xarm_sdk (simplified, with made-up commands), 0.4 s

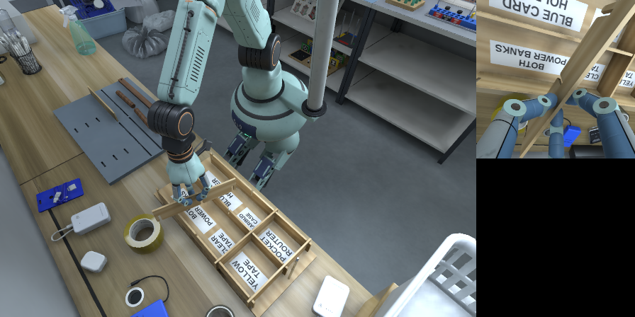R 430 233 150, 4 14 -99, 26 95 15, 10, tips 0 -6 146, 13 10 147, -14 9 147. Base. Camera 604 620 810, -41 -47 -78, -75 66 0
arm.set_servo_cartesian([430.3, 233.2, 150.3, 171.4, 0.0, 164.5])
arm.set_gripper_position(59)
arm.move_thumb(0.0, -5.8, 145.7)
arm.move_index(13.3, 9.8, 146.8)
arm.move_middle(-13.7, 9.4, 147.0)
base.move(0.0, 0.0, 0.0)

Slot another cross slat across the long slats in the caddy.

arm.set_servo_cartesian([380.5, 284.2, 129.0, 171.2, -0.3, 178.3])
arm.set_gripper_position(0)
arm.move_thumb(0.0, 9.5, 136.3)
arm.move_index(8.7, -1.6, 142.2)
arm.move_middle(-10.7, -2.5, 142.9)
base.move(-0.2, -0.2, 0.0)
